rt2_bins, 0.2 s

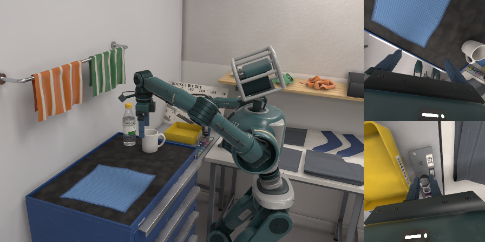R 236 -571 56, -1 1 -100, -96 29 1, 24. L 493 156 384, 0 0 -100, 0 -100 0, 110. Base. Camera 254 1513 973, 6 -93 -37, -100 -7 2

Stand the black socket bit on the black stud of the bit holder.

0 128 128 127 128 128 128 255 128 128 128 128 128 128 0 128 128 128
